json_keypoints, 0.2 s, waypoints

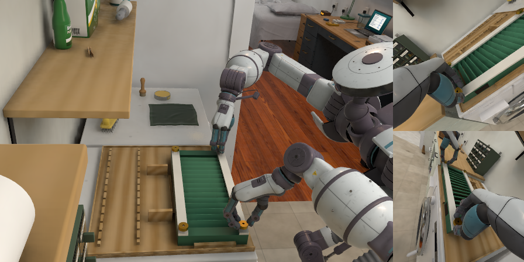R 572 -168 80, 1 3 -100, 52 85 3, 18, tips 19 38 153, 34 77 154, 9 76 153. L 579 243 82, 3 2 -100, -100 9 -3, 17, tips 24 -41 153, 33 -76 153, 8 -80 154. Base. Camera 873 1059 825, -14 -87 -48, -99 12 7
{"right": {"points": [570.5, -171.8, 200.0, 561.8, -184.4, 79.5, 581.9, -151.8, 80.7], "thumb": [19.4, 38.0, 152.6], "index": [33.7, 77.2, 154.1], "middle": [8.8, 76.3, 153.1]}, "left": {"points": [575.0, 241.0, 202.2, 560.4, 244.5, 81.7, 597.2, 241.1, 82.8], "thumb": [23.8, -40.7, 152.5], "index": [32.9, -75.8, 153.0], "middle": [8.5, -80.2, 154.2]}, "base": [0.0, 0.0, 0.000]}

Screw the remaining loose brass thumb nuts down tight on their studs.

{"right": {"points": [568.6, -169.9, 201.9, 563.4, -174.1, 81.5, 581.0, -158.7, 82.5], "thumb": [24.4, 49.1, 150.1], "index": [32.7, 71.9, 153.1], "middle": [8.8, 73.8, 152.6]}, "left": {"points": [576.4, 245.4, 203.1, 569.9, 248.0, 82.8, 590.7, 240.1, 83.5], "thumb": [21.7, -52.3, 149.5], "index": [32.6, -73.7, 152.3], "middle": [8.4, -73.1, 151.5]}, "base": [-0.1, 0.1, 0.000]}
